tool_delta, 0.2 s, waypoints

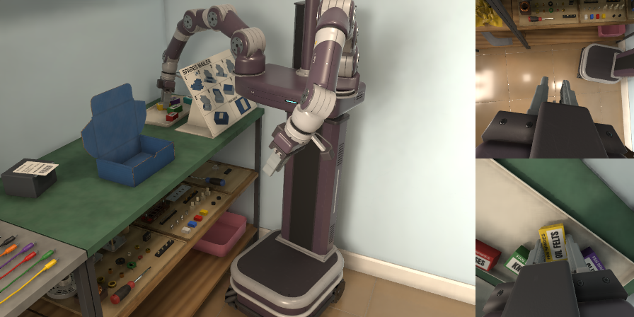R -345 704 2004, -18 98 -9, -38 1 92, 38. L 89 519 1001, -39 87 28, 64 4 77, 25. Base. Camera 731, 0 44 90, 100 0 0

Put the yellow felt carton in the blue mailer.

R510494478499500504490 L500500500 B500500500
